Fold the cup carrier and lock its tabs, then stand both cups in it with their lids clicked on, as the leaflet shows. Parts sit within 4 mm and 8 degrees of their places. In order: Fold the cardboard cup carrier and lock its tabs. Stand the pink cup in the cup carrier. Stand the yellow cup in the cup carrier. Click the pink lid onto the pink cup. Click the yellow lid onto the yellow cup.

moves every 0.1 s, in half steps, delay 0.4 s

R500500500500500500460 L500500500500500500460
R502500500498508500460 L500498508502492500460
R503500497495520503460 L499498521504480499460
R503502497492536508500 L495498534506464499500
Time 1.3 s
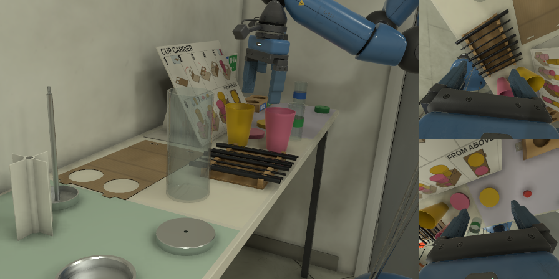C517 R552544591495600500554503584094e630504572 L532544481493600502453495588094e610512466

R503502495490552509500 L493496543506448501460
R503502497488558509460 L494494545508440500460
R503502497486560511460 L493496543510438500460
R503502495486562511460 L495496540510438500460
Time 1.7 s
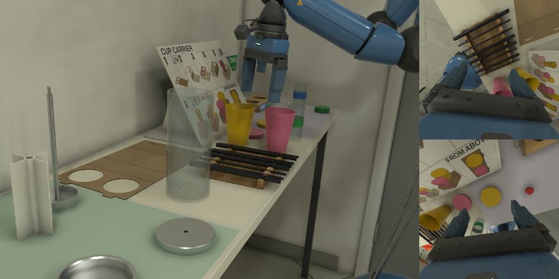C517 R552544591493600498563506578086e631504573 L532544484493600503444494583084e610512466

R501502496486560511464 L494496538510440500466
R502502498488560511500 L494496536510440500500
R502502498488560509500 L496498536510438498500
R502500498486560509500 L496498536510438498500
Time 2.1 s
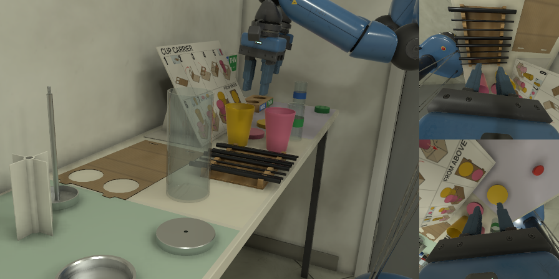C517 R552544590484599494586517548035e636507572 L530543492492599506417490554034e608511469

R502500500486562511500 L493496534510438500500
R502502502486562511500 L493496534510438500500
R502502500486560511500 L493496534510438500500
R502500500488560509500 L493496534508438500500
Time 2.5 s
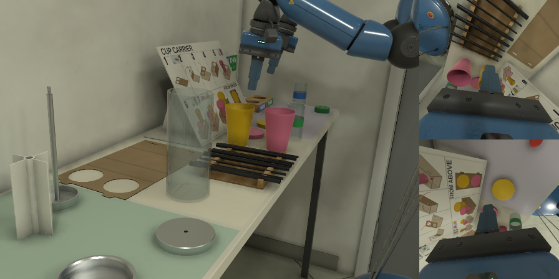C517 R553545589473596494596527496000e642510571 L529543502489599509401488504000e607511471

R502500500488560509500 L495498534508440498500
R502502500486560511500 L494498536510440500500
R502502502486562511500 L492496539510438500500
R505502503486562511500 L495496540510438500500
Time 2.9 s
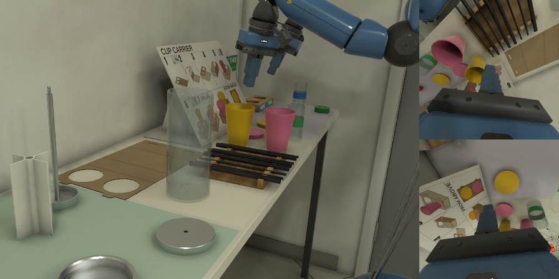C517 R553545589463593499581532451000e648512569 L528542509484598509410490458000e606510474

R504500501486560511500 L493496543510438500500
R506502501488560509500 L493496541508446500500
R504502501488562509500 L495496534506460499500
R506502501486562511500 L497498521504476499500
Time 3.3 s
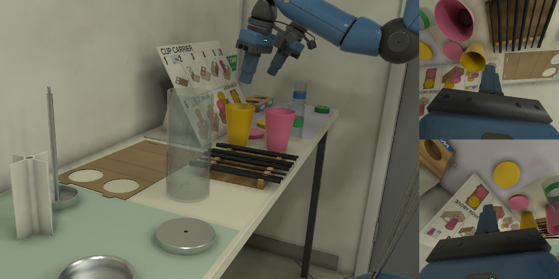C517 R554546589458590508552531420000e653514567 L526542517481598508434494425000e605509477

R508502500486560511500 L498498509
R508502500488552509500 L500498500502498500500
R506502501491540506500
R504500499495524505500 L502500500
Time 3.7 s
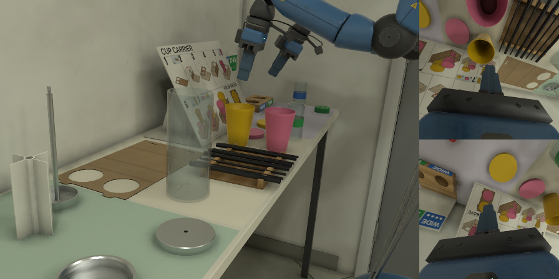C517 R555546590457588520502523403000e656515565 L525541526479598506470499405000e603507482

R502500500498510502500
hold
hold
hold
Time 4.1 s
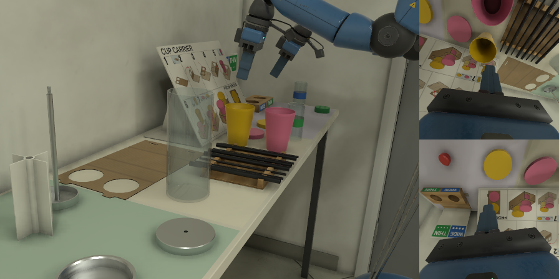C517 R556547590460588527469515406000e656515564 L525541526479598506473500404000e602507482

B501502500
B503508499
B505517498
B508525496
B511532495
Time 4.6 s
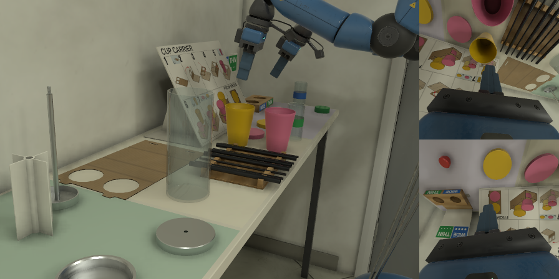C517 R556547590460587528465514408000e657515563 L525541526479598506472500404000e602507482

B513539495
B515546494
B517551493
B519556492
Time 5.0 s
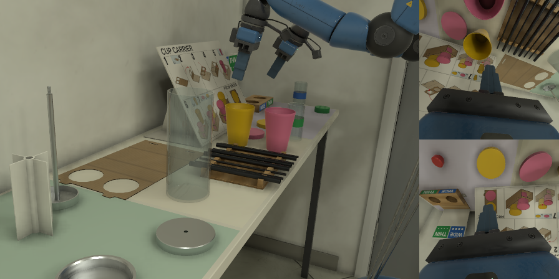C517 R552547585460587528464514408000e653515558 L520541522479598506472500404000e598507478

B520559491
B521562491
B522564491
B522566491
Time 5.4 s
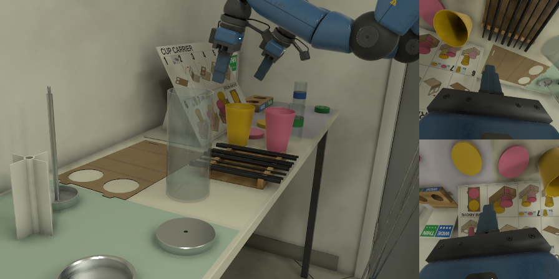C517 R539547570461587529462514408000e641515543 L506541507479598507470500405000e584507463

B522566491
B521564491
B521562491
B520558492
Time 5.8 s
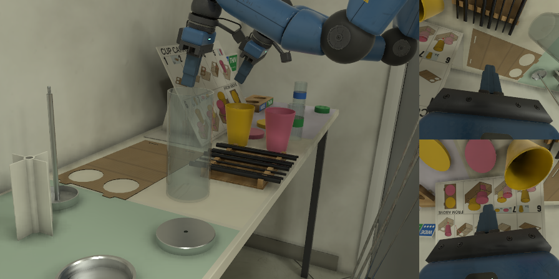C517 R522547551462587531460514410000e623515522 L487541489479598507467500406000e565507443

B519554492
B516550493
B514544494
L503498501 B512538495
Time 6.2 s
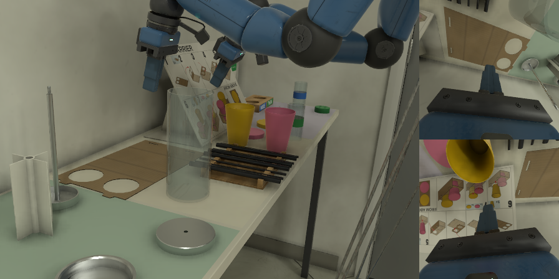C517 R505547532463587532457514411000e605515500 L468541471480598508464500407000e544507423

B511531495
B508523496
B505515498
B502507499
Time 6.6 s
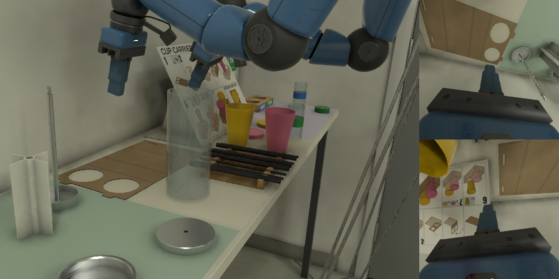C517 R491547518464587533455514412000e590515483 L453541458480598509463501407000e527507408

hold
hold
hold
hold
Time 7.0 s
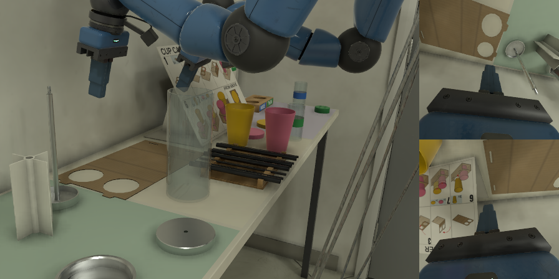C517 R485547512464587533455514412000e582515475 L446541452480598509462501408000e519507401

hold
R506518498 L508504516
R516540498 L520510539503502497500
R525566493 L533526563504504494500
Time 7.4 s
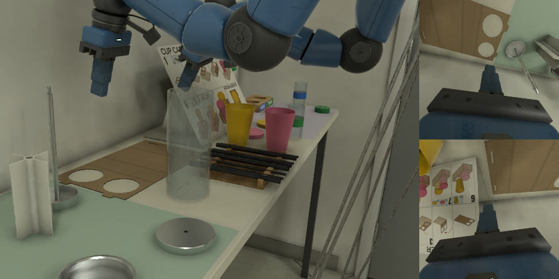C517 R486547513464587533454514412000e582515475 L447541454480598509462500408000e519507401

R524586485 L539542575506504494500
R509596490 L539554575506506494500
R492594501500502500500 L535564570507506491500
R479570514 L531572563507506491500
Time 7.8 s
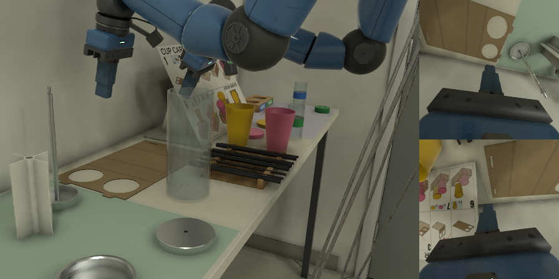C517 R487553512464587533454514412000e584515474 L449543459482598510461502408000e519506402

R475542519 L527576558509506490500
R484518514 L527580552509506490500
R496502506 L524580544508504493500
L518568528505504496500
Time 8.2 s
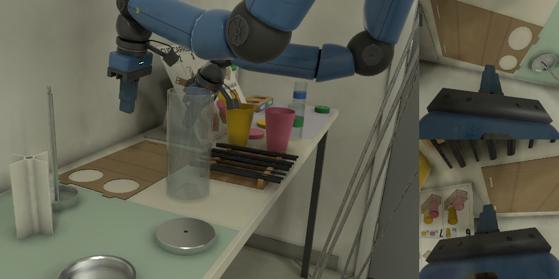C517 R489573511465587533454514413000e588516473 L458556475488598515457509410000e520504408

L509550514504502499500
L501528504
L500508500502500499500
hold
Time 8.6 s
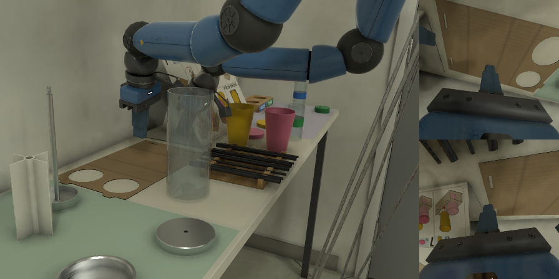C517 R485577514464587533454514413000e583515475 L463574486495598520455516412000e518501413

R500500500
hold
hold
hold
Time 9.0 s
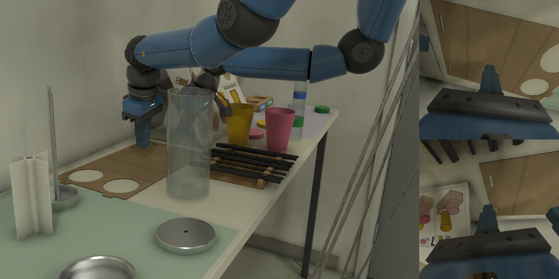C517 R485577514464587533454514413000e583515475 L464579487496597522454518413000e517499416

R501498502 L501500502
hold
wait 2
L505510507500502500500
L509524514
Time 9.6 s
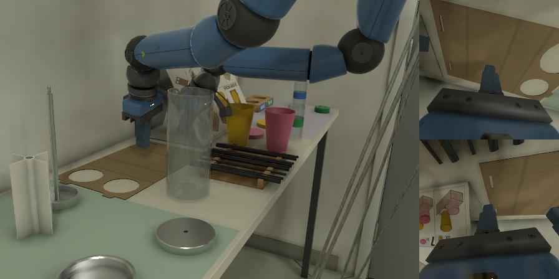C517 R486577514464587533454514413000e583515475 L464579487496597522454518413000e517499415

L506534511
L502538506
L500530500
L500518500
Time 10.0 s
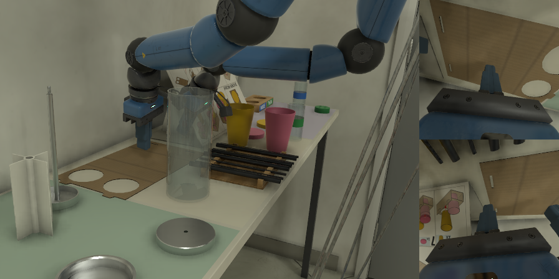C517 R486577514464587533454514413000e583515475 L464580487496597522454518413000e516499416

L500514500500500500500
L501514497
L497514491
L494514483
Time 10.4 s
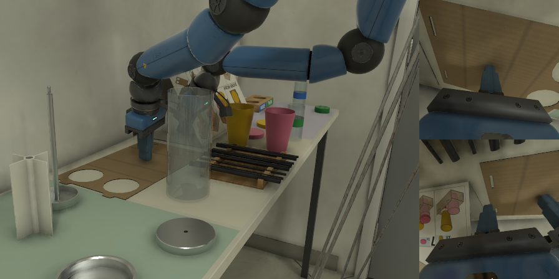C517 R486577514464587533454514413000e583515475 L465587489496598522454517413000e513494421

hold
hold
hold
L498514488
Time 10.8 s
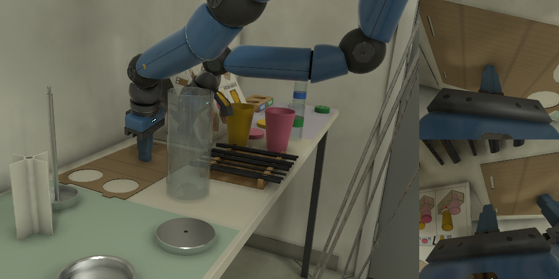C517 R486576514464587533453514413000e583515475 L465588489496597523454518413000e512492423

L495514487
L497514486
L497514486
hold
